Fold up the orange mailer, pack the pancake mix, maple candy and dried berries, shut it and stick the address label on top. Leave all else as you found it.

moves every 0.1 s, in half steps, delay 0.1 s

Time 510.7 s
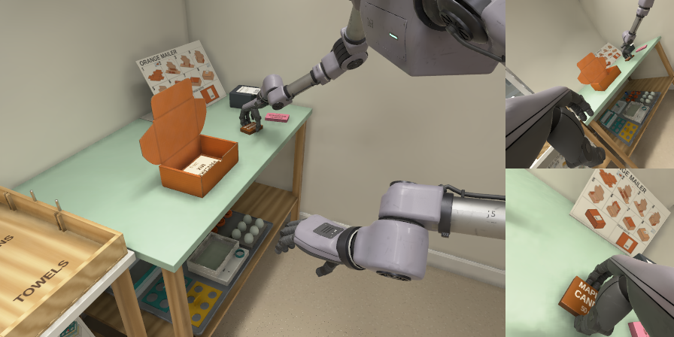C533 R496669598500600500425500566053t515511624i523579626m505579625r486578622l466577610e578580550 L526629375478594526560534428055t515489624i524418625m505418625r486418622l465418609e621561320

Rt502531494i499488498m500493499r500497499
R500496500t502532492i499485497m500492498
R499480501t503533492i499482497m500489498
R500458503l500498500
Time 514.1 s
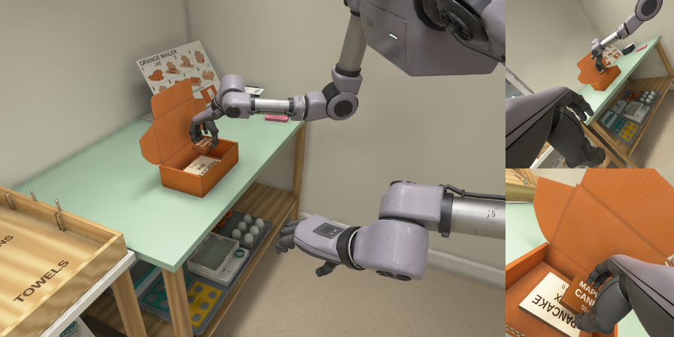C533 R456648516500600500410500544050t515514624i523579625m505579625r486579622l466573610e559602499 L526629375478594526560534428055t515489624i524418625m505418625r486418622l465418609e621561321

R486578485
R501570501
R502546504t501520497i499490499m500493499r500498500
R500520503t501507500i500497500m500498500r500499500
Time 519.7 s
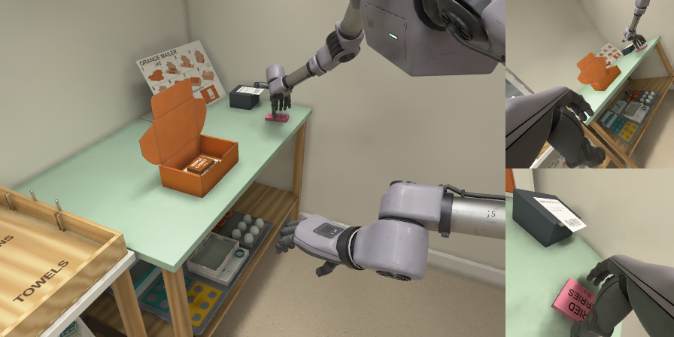C533 R524667626500600499526501597072t515504624i524590626m505590625r485590622l464584610e570578553 L526629375478594526560534428055t515489624i524418625m505418625r486418622l465418609e621561320

Rt500511500i499489500m500489500r501489500l501494499
Rt500511500i499490500m500489500r501489500l500499499
R500500500t500507500i500497500m500499500r500495500l500499500
Rt501521497i500493499m500498499
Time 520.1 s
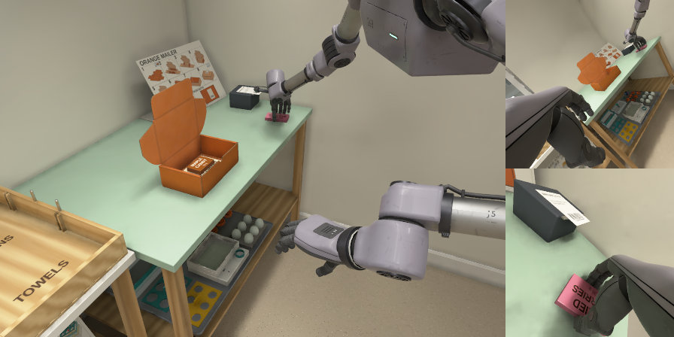C533 R524669626500600500526500597054t515510625i523579626m505579626r486579622l465579609e569579552 L526629375478594526560534428055t515489624i524418625m505418625r486418622l465418609e621561320

Rt502533493i499488498m500495498r500497499
Ri499486498m500493498
R500496500t502533493i499481497m500489498l500498500
R500478500t502532493m500488498l501496500
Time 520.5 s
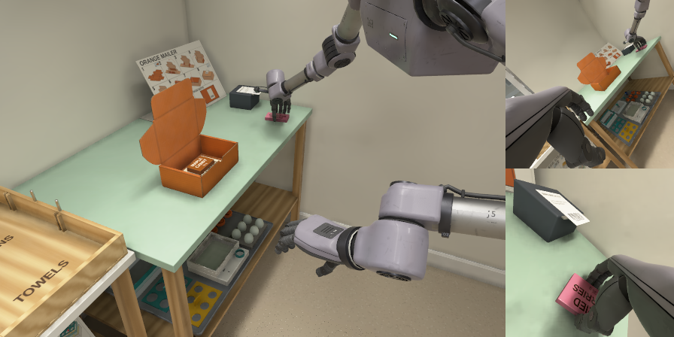C533 R524669626500600500526500597052t515514624i524581626m505581625r486581622l465578609e569579552 L526629375478594526560534428055t515489624i524418625m505418625r486418622l465418609e621561320

R500458503
R502436504t502531493i499482497m500489498
R499420501
R500410500t502529493i499484497m500490498
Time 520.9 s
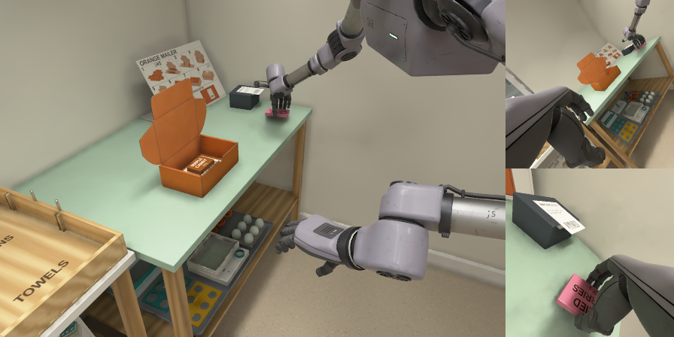C533 R525659626500600500526500597052t515514624i523580626m505580625r486581622l466574609e578568561 L526629375478594526560534428055t515489624i524418625m505418625r486418622l465418609e621561320

R500416500t502528494
R499446499m500491498r500496500
R499480499i499485498
hold
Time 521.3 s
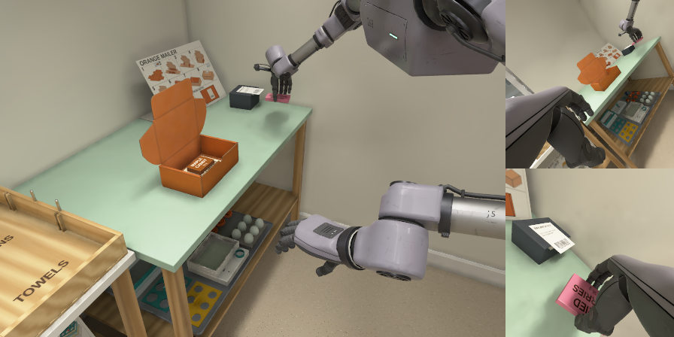C533 R524645627500600501526499597052t515514624i523580625m505580625r486581622l466574609e580552570 L526629375478594526560534428055t515489624i524418625m505418625r486418622l465418609e621561320

hold
R475498456500482500500
R449498410500466500500
R439498385500460500500
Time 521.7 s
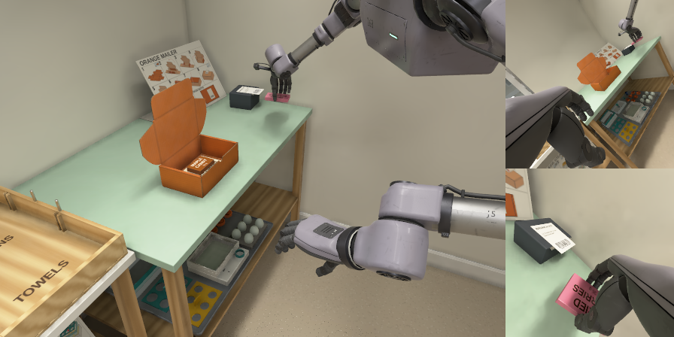C533 R521645620500600500518500598052t515514624i523580625m505580625r486581622l466574609e581551570 L526629375478594526560534428055t515489624i524418625m505418625r486418622l465418609e621561320

R442500387500462500500
R439498388499460501500
R438498386497460500500
R438498386499458499500
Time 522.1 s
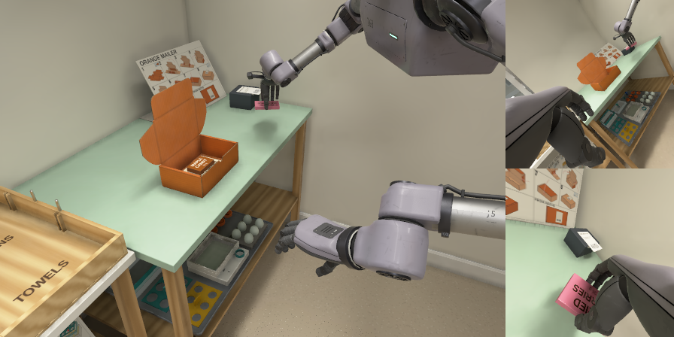C533 R509644597500600500489500599052t515514624i523580625m505580625r486581622l466574609e585560565 L526629375478594526560534428055t515489624i524418625m505418625r486418622l465418609e621561320

R437500388500458500500
R439500390499460501500
R439498390499462501500
R439498388499460501500
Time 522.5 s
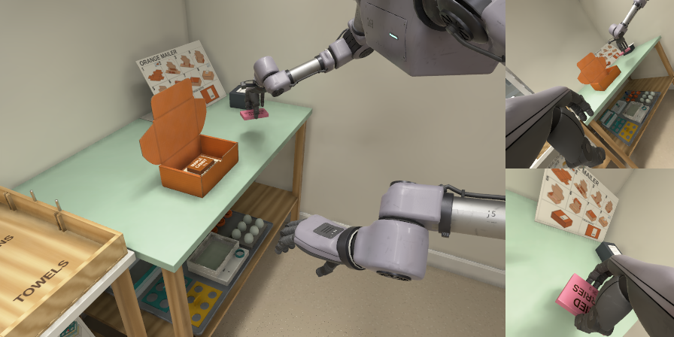C533 R496644573500600500461500592052t515514624i523580625m505580625r486581622l466574609e586579549 L526629375478594526560534427055t515489624i524418625m505418625r486418622l465418609e621561321

R439498388499460501500
R441498392500460500500
R438498392500460500500
R434500393499462501500
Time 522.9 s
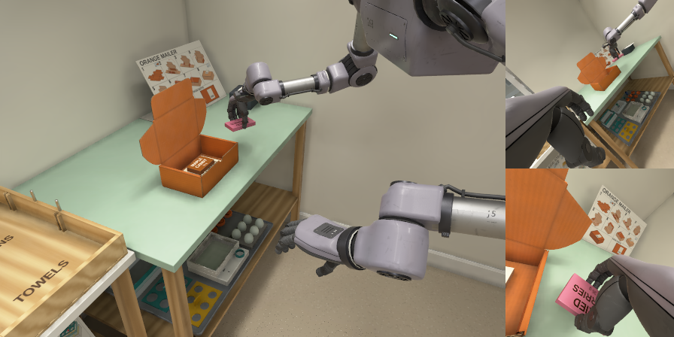C533 R483644550500600500436500577052t515514624i523580625m505580625r486581622l466574609e580594529 L526629375478594526560534427055t515489624i524418625m505418625r486418622l465418609e621561321

R427500393499464501500
R423502400500466500500
R419504404500468500500
R418510409500470500500
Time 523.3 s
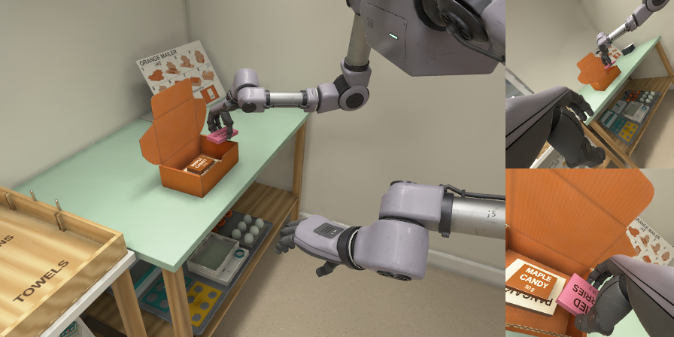C533 R468644528500600500419500558052t515514624i523580625m505580625r486581622l466574609e567602507 L526629375478594526560534427055t515489624i524418625m505418625r486418622l465418609e621561321

R421518414499472501500
R447542445499482501500
R479564479499492501500
R499562499
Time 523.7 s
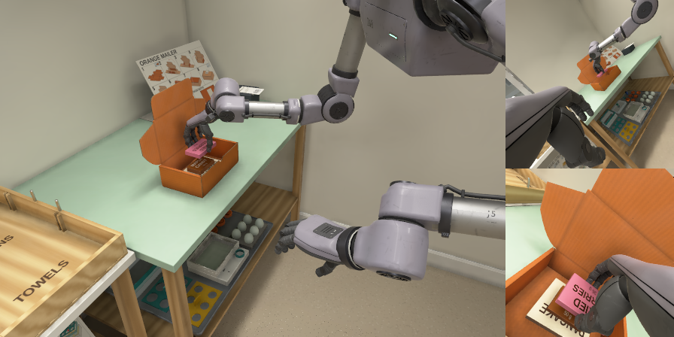C533 R454650514500600500410500544052t515514624i523580625m505580625r486581622l466574609e557602496 L526629375478594526560534428055t515489624i524418625m505418625r486418622l465418609e621561320

R501540501t502521497i499489499m500493499r500497499
R500520500500500500500t500507500i500496500m500498500r500499500
R501506501t500499500i500501500m500501500r500501500
Rl500501500
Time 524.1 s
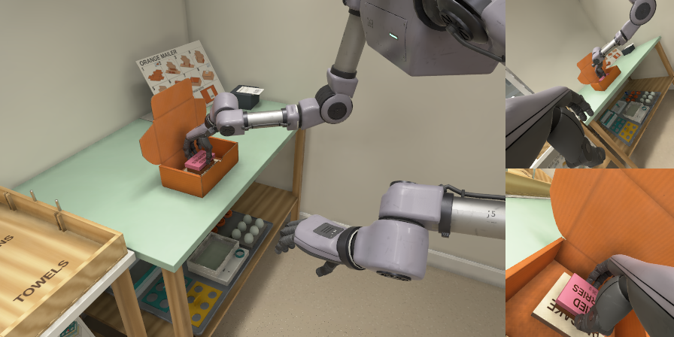C533 R454658513500600500410500543054t515512625i524581626m505581626r486581622l466574609e557602496 L526629375478594526560534428055t515489624i524418625m505418625r486418622l465418609e621561320

Ri500501500m500501500r500501500l500502500
Rt500501500i500501500m500501500r500501500
Rt500498500i500503500m500503500r500503500l499504500
Rt500493500i501507500m500507500r499506500l499506500
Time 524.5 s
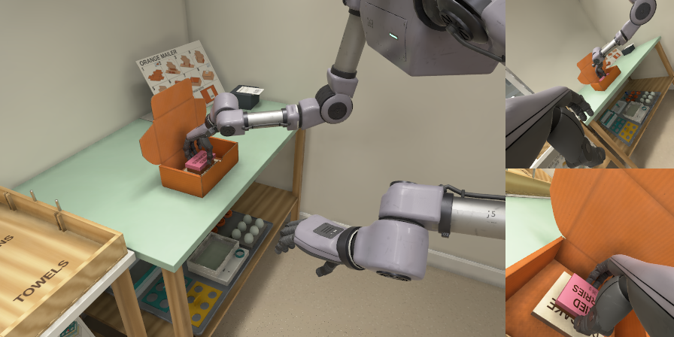C533 R454658514500600500410500543057t515511625i524583626m505583626r486582622l466576609e557602496 L526629375478594526560534428055t515489624i524418625m505418625r486418622l465418609e621561320

Rt500492500i501507500m500507500r499507500l498512500
Rt500495500i500504500m500504500r500504500
Rt500499500i500500499m500500499
Rt500501500i500499500m500499500
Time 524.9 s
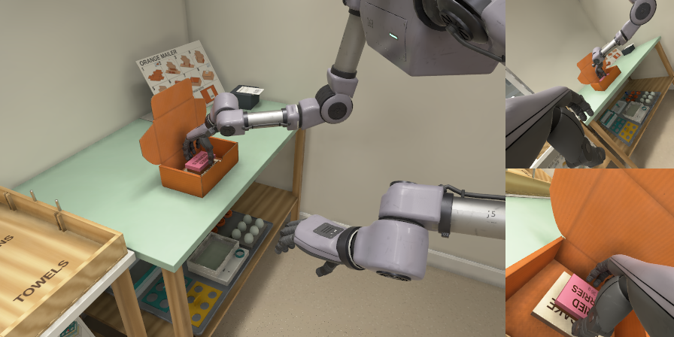C533 R454658514500600500410500543071t515504625i524589626m505589626r485589622l463588609e557602496 L526629375478594526560534428055t515489624i524418625m505418625r486418622l465418609e621561320

hold
hold
R499480499 L452492503510492506500t500503500i500497500m500497500r500496500l499496500
R501454499499498501500t500498500i500502500m500503500r500502500l499503499 L404486503518482513500t500507500i501493500m500493500r499493500l499496501
R506418508495488509500t500497500i500503500r500503500 L374480506525478517500t500509500i501491500m500491500r499491500l498492499
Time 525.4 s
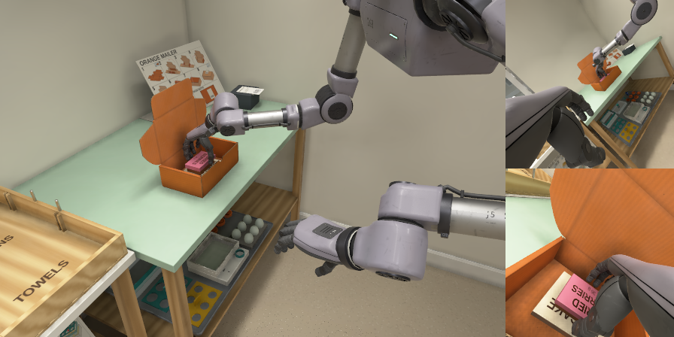C533 R454655513500600500410500543069t515505625i524588626m505588626r485589622l463588609e558602496 L520628375474592529561539432058t515490624i524416625m505416625r486416622l464415609e618569325

R519396517491474516500 L381482507524480516500
R533394511489460522500 L383482506524478516500
R540402498486450525500 L380482506525478517500
R546412472483444525500m500501500 L380482506524478518500
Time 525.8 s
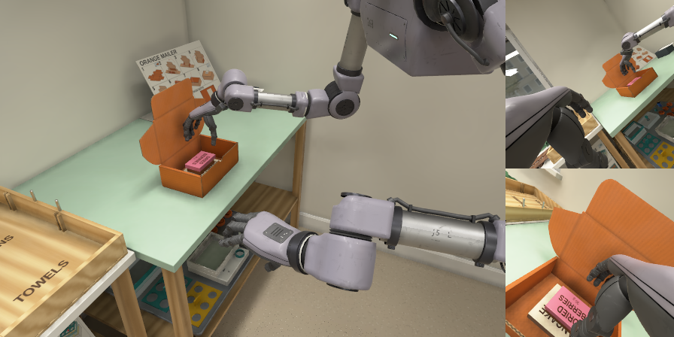C533 R458635515488599493403490524074t515502625i525591626m505591626r485592622l463591608e570601513 L494624377459582540565557450074t515498624i525409625m505409625r485408622l463411609e606586338

R555420447483442522500 L380482506522478517500
R559426430483442519500 L383482506522478517500
R560430423483444517500 L387484504521478516500
R539456449488464511500 L429490504513486509500
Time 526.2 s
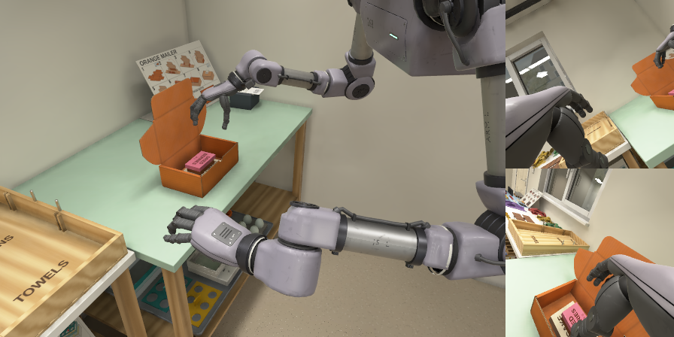C533 R469618503479595476404476486075t515502625i525591626m505592626r485592622l463591608e582592531 L468620378443569545563572470074t515498624i525409625m505408625r485408622l463411609e588597351

hold
R504500496
hold
hold
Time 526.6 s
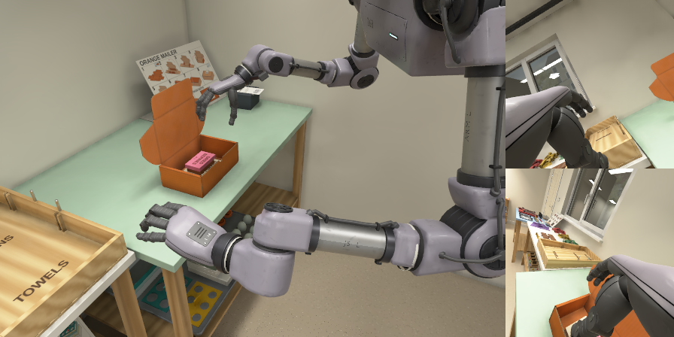C533 R473614498479593470407472477075t515502625i525591626m505592626r485592622l463591608e584590535 L462619379440566546563574476074t515498624i525409625m505408625r485408622l463411609e586598353

hold
B501499496
B505497486
B509493472
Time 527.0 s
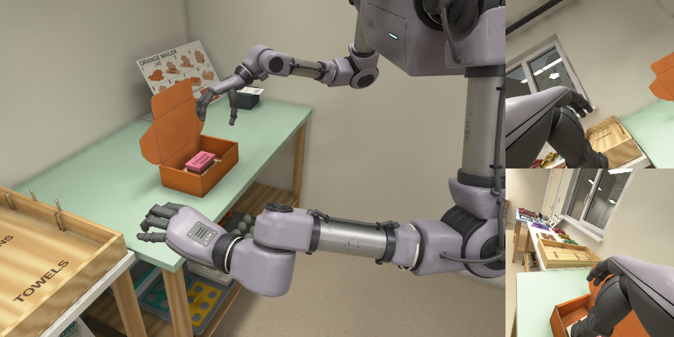C533 R473614499479593470407472477075t515502625i525591626m505592626r485592622l463591608e585590535 L462619380440566546562574475074t515498624i525409625m505408625r485408622l463411609e584598354

B514489457
B518486445
B521484434
B523482427
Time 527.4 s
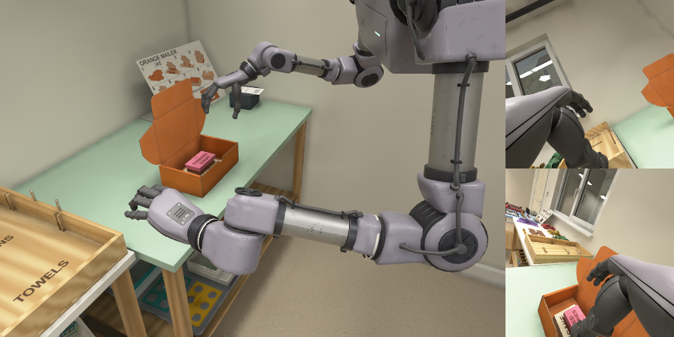C533 R476614517475593473405472490075t515502625i525591626m505592626r485592622l463591608e592590539 L449619400446566553559574468074t515498624i525409625m505408625r485408622l463411609e564598359

B523481424
B523481425
B522482429
B520484435
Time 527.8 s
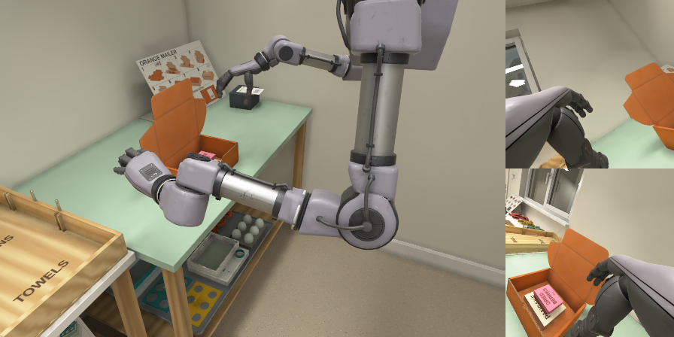C533 R486614547470593479405472511075t515502625i525591626m505592626r485592622l463591608e604590543 L434619439459566564550574456074t515498624i525409625m505408625r485408622l463411609e538598373

B518486443
B514489456
B509493470
B505496484
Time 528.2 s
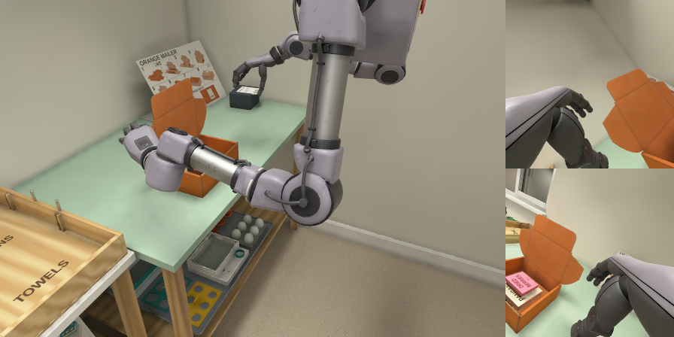C533 R496614566467593484407472525075t515502625i525591626m505592626r485592622l463591608e612590543 L428619467470566569543574448074t515498624i525409625m505408625r485408622l463411609e523598384

hold
hold
hold
hold
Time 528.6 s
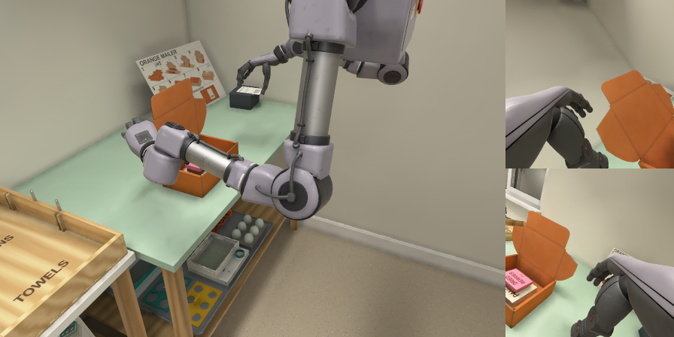C533 R498614567467593484408472527075t515502625i525591626m505592626r485592622l463591608e612590543 L428619469471566570542574448074t515498624i525409625m505408625r485408622l463411609e522598385

hold
R475506486500480516500 L499500499
R449512473500460530500 L500500497
R435514474503460545500 L498500496
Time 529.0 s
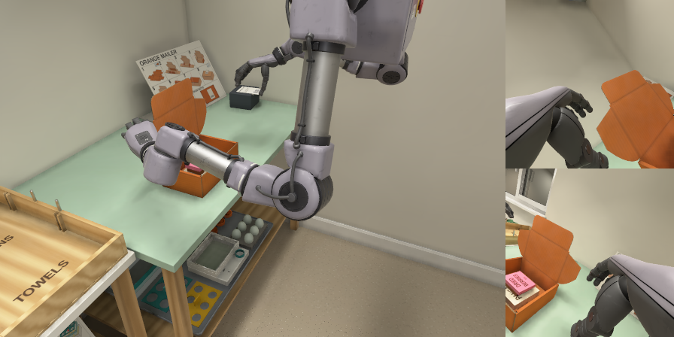C533 R493616564461590480408463514075t515502625i525591626m505592626r485592622l463591608e610591544 L428619469471566570542574448074t515498624i525409625m505408625r485408622l463411609e522598385

R433514486505470552500 L498500496500498500500
R438518498507486552500 L500500494
R444514512508500545500
R460512512505506534500 L500498497
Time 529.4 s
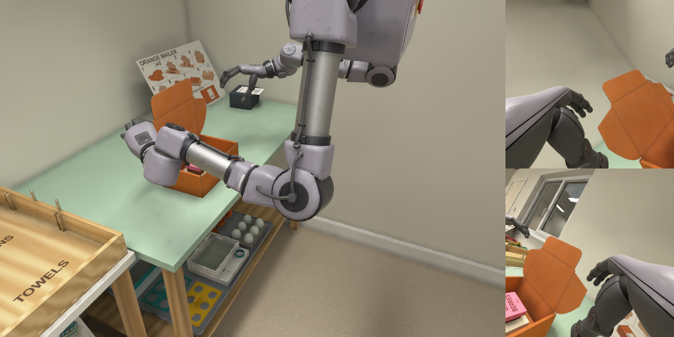C533 R479618563435572477426433500075t515502625i525591626m505592626r485592622l463591608e602593545 L428619468470566569542574448074t515498624i525409625m505408625r485408622l463411609e522598384

R472508510503504521500
R488504505502502510500
R495500503
hold
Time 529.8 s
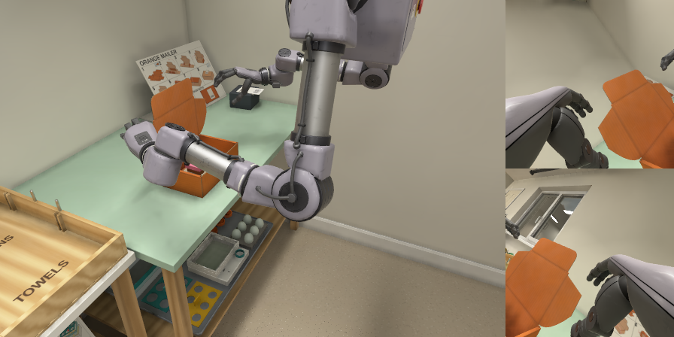C533 R475619565427566480433426501075t515502625i525591626m505592626r485592622l463591608e599594545 L428619468470566569542574448074t515498624i525409625m505408625r485408622l463411609e522598384

R500500500499500501500
hold
hold
hold
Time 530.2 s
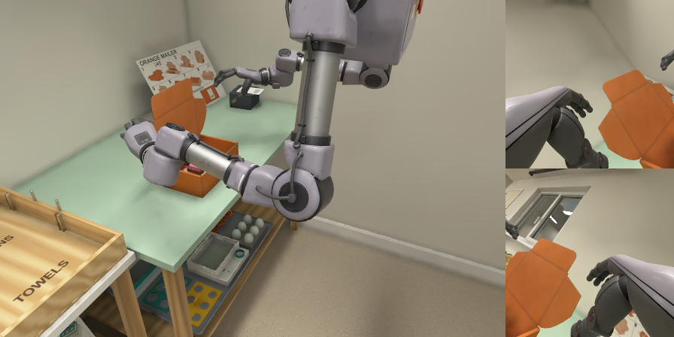C533 R475619565427565480433426501075t515502625i525591626m505592626r485592622l463591608e600594545 L428619468470566569542574448074t515498624i525409625m505408625r485408622l463411609e522598384

hold
R499500499
L501500499
R499500499
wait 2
R466502508505512507500 L473502519503486508500
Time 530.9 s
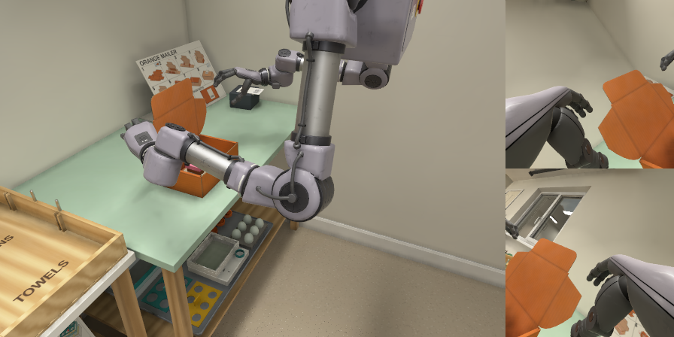C533 R474619564427565480433426501075t515502625i525591626m505592626r485592622l463591608e599594545 L428619468470566569542574448074t515498624i525409625m505408625r485408622l463411609e522598383

R436506515508526515500 L447506539508474515500
R418506521510532519500 L434506551508468518500
R420506520509532516500 L438506549508468518500
R427508516509530516500 L446508549508470518500
